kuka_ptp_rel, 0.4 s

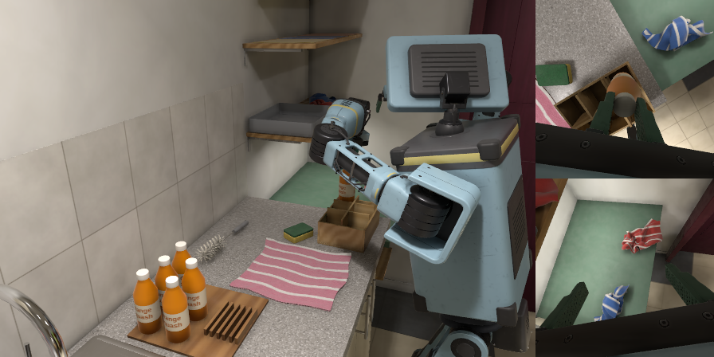R joints 19 121 11 109 87 -85 76, 408 -551 1284, 35 -50 -79, -82 -58 0, 110. L joints 119 -13 -85 70 -85 90 -128, 419 -175 1153, 15 -9 -98, -54 -84 0, 29. Torso joints 491. Base. Camera -213 1161 1659, 56 -75 -36, -81 -59 -2

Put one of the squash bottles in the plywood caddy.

L: PTP_REL {A1 -4.36, A2 0.58, A3 -3.71, A4 2.86, A5 -3.25, A6 -4.00, A7 1.84}
L: GRIP(0.0)
